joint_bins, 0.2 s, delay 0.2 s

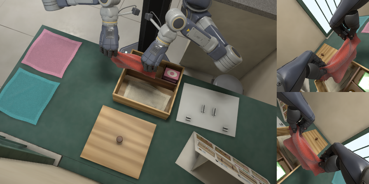R joints 34 103 -56 109 80 -96 56, 433 -61 285, 3 1 -100, 94 33 3, 0, tips 15 36 125, 21 52 126, 2 48 126, -13 47 122, -28 49 109. L joints 38 97 -52 111 79 -99 49, 434 93 281, 3 0 -100, -94 35 -3, 0, tips 15 -39 125, 23 -53 127, 1 -51 126, -13 -47 121, -28 -49 109. Torso joints 500. Base. Camera 891 154 1130, -36 -6 -93, -33 94 7

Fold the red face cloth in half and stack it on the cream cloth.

145 122 140 134 136 123 116 0 128 128 128 128 128 128 128 128 128 128 128 128 128 128 128 111 133 121 125 126 128 142 0 128 128 128 128 128 128 128 128 128 128 128 128 128 128 128 127 128 128 128
